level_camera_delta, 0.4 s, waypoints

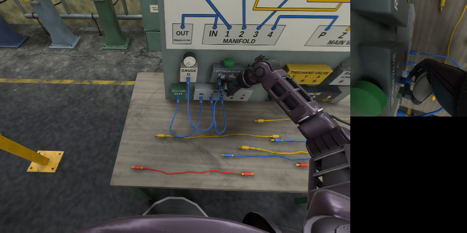R 178 458 480, -75 28 60, 25 96 -14, 3, tips 13 28 91, 15 50 93, 5 37 53, -9 36 47, -18 35 43. Base. Head 2 56. Camera 1446, 0 83 56, 100 0 0

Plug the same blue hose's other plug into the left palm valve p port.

R500502498499500500511t501491500i499511499m500500507r500498506l500499504 B500500500
